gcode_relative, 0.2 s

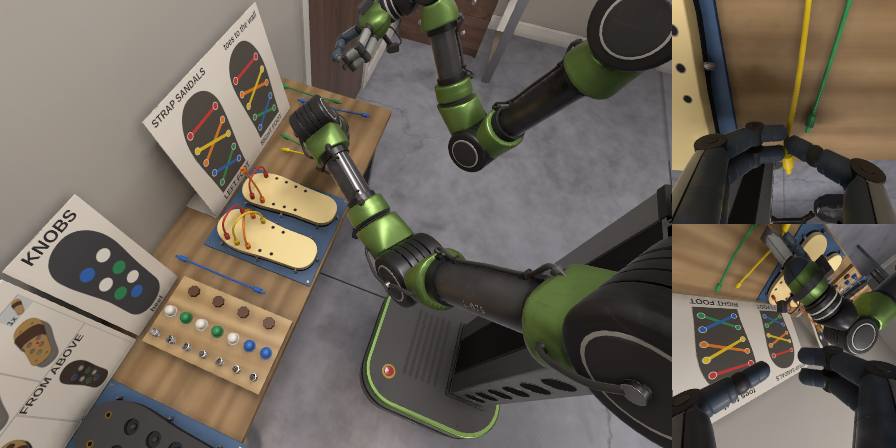R 543 -282 1085, 44 72 -54, -64 67 37, 26, tips 0 -22 129, 12 21 131, -12 21 131. L 504 -183 860, -5 -3 -100, -9 -100 3, 0, tips 0 10 130, 12 -5 132, -12 -6 131. Base. Camera 304 363 1586, 16 -46 -87, -93 -37 3

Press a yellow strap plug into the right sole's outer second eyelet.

T1 G91 G1 X0.0 Y0.0 Z0.0 A0.0 B0.0 C0.0 S26.6
T2 G91 G1 X0.3 Y0.4 Z0.0
